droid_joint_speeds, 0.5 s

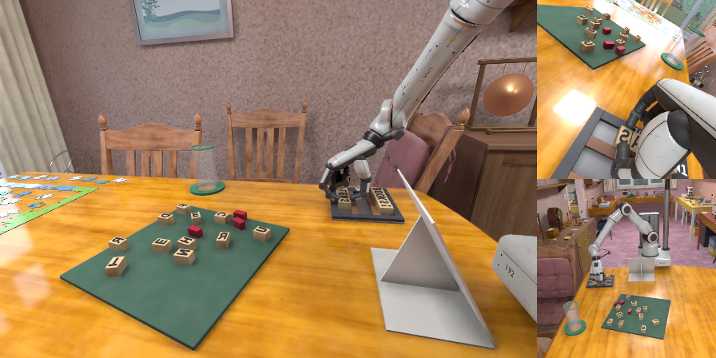R joints 63 35 105 40 55 -118, 426 -397 24, -2 18 -98, 100 4 -1, 16, tips 24 40 155, 24 91 157, 9 64 89, -15 61 80, -31 59 72. Torso joints 578. Base. Camera 471 361 376, 23 -91 -35, -97 -23 -4

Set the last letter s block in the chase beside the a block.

[0.00, -0.02, 0.00, -0.01, 0.01, 0.01, 0.83, -0.003, -0.016, 0.003, -0.002, 0.018, 0.002, 0.000, -0.001, 0.005, 0.000, -0.002, 0.003, 0.000, -0.002, 0.003, 0.000, 0.000, 0.000, 0.000]
